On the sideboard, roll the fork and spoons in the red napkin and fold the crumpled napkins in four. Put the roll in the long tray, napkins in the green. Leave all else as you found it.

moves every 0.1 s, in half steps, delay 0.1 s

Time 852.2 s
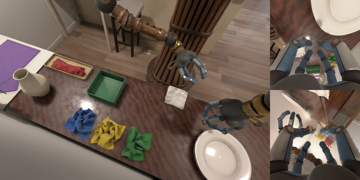C561 R600653355554529421584486553053t500464679i536500679m500537678r463500679e469593436 L600656295468595503536514408032t500526679i526500679m500475679r474500679e713575343

R459510511498524517500e501540533
R462510515500520516500e502532528
R467510516502518516500e503528524
R471508515501516514500e503526522
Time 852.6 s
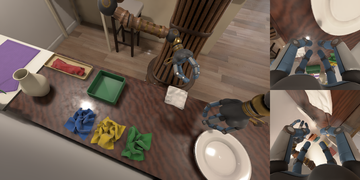C561 R589656358533535412593501536053t500464679i536500679m500537678r463500679e469601444 L600656295468595503536514408032t500526679i526500679m500475679r474500679e713575343

R477508515503512512500e504522518
R481508515502508510500e503516514
R486506511502506508500e502512510
R492502508501504506500e503508505
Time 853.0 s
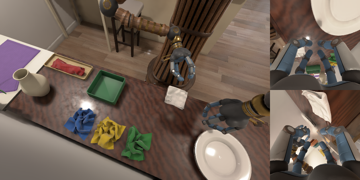C561 R584658360524538411595508529053t500464679i536500679m500537678r463500679e470606448 L600656295468595503536514408032t500526679i526500679m500475679r474500679e713575343

R495500505501504504500
hold
hold
R500500502501500504500t500499500i501500500
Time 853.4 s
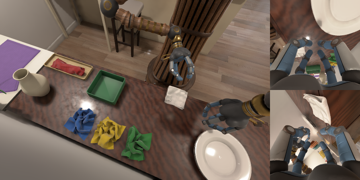C561 R582659361520540410596511526053t500464679i536500679m500537678r463500679e470607449 L600656295468595503536514408032t500526679i526500679m500475679r474500679e713575343

R501504504504502507500t500497500i503500500m500502500r498500500
R503508505505504513500
R505512505507506521500m500503500r498500500
R505516505508506527500t500498500i503500500m500503500r497500500
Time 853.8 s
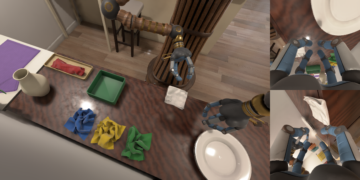C561 R582661362515544411595518525058t500461679i539500679m500538678r462500679e472608446 L600656295468595503536514408032t500526679i526500679m500475679r474500679e713575343

R505520505508508529500t500498500m500503500r497500500
R505520505509510531500t500496500i504500500m500504500r496500500
R508520507509508533500t500498500i502500500m500502500r498500500
R505520505509508533500t500496500i504500500m500504500r496500500
